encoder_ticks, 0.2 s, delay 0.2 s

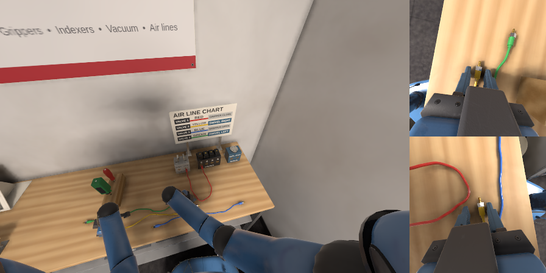R joints -47 22 63 -23 -103 127, 426 30 897, 7 -48 -88, -99 -15 0, 41. L joints 34 -4 97 -27 -81 68, 337 506 899, -8 48 -87, 98 17 0, 32. Torso joints 817. Base. Camera 112 -7 1747, 72 -6 -69, -8 -100 0
1514,2297,2764,1788,879,3491,41,2431,2002,3148,1744,1127,2821,32,817,0,0,2048

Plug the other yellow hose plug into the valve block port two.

1514,2297,2765,1787,879,3491,0,2432,2003,3147,1744,1127,2820,0,817,0,0,2048
